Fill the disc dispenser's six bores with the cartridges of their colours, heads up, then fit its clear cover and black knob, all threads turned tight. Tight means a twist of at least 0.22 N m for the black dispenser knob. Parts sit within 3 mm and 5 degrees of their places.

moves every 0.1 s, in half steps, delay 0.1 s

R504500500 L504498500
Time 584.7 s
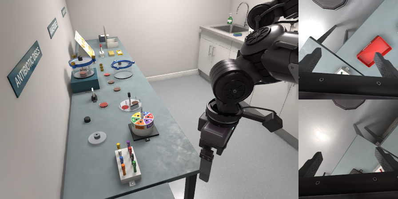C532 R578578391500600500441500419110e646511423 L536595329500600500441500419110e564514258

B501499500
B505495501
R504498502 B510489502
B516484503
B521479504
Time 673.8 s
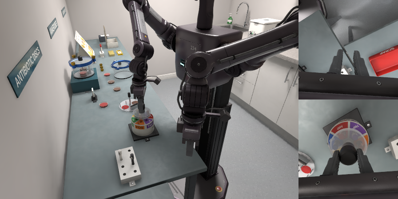C532 R484635450500600500488500401034e481518511 L529621361500600500474500403021e600526374

R501498503499598502500
R501498503499606502500
R501498503499608502500
R501498503499608502500
R501498503499606502500
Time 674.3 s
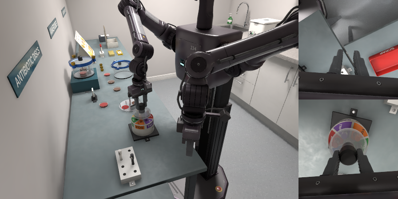C532 R484635450500600501413500452034e474524513 L529621361500600500474500403021e600526374

R501498503499606502500e483522502
R503498504499608502500
R503498504499608502500
R503498504499606502500e487520500
R503498504499606502500
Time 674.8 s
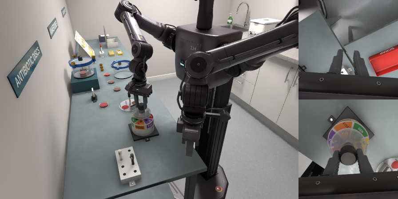C532 R484635450501600500409500541034e469531516 L529621361500600500474500403021e600526374

R503498504502608501500
R503498504502608501500
R504498502500608500500e490520497
R504496502500608500500
R504496502500606500500
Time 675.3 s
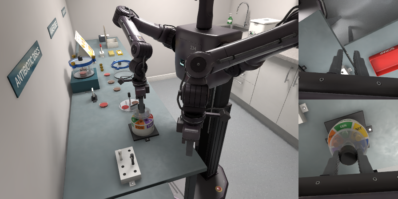C532 R484635450500600500499500600034e465537517 L529621361500600500474500403021e600526374

R504496502500606500500
R504496502500608500500e497508496
R504496502500608500500e505492496
R504496502500606500500
R504496502500606500500e499504497
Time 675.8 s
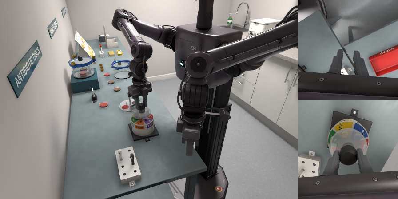C532 R484636450500600500585500552034e463540517 L529621361500600500474500403021e600526374

R502496501500608500500e505492496
R502496501500608500500
R502496501500582500500
R502496501500540500500
hold
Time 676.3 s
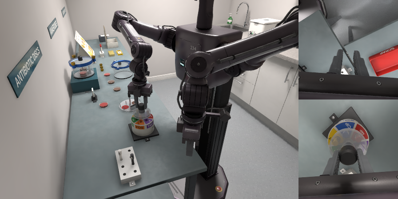C532 R484636450500600500595500468034e462542517 L529621361500600500474500403021e600526374

hold
R502496501500498500512
hold
hold
hold
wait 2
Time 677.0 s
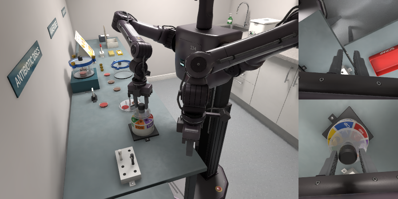C532 R484635450500600500594500466046e462543517 L529621361500600500474500403021e600526374

R500500504500492500500e504494497
R500500504500454500500e506486497
R500498504500414500500
R503498504500396500500
R503500504500394500500e512478495
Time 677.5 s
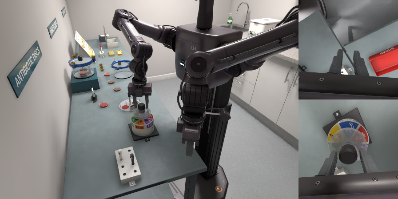C532 R484635450500600500600500500046e463540517 L529621361500600500474500403021e600526374

R501500503500394500500
R501498503500392500500
R500498504500392500500e514478496
R501498503500394500500
R501498503500394500500e517476493
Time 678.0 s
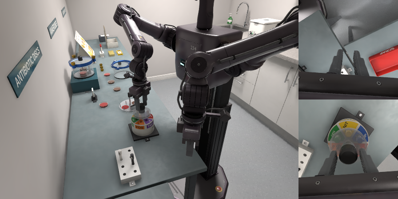C532 R484635450500600500551500586046e467534516 L529621361500600500474500403021e600526374

R501500503500392500500
R501498503500392500500
R503498504500394500500e517476493
R501500503498394499500
R501500503498392499500e520476492
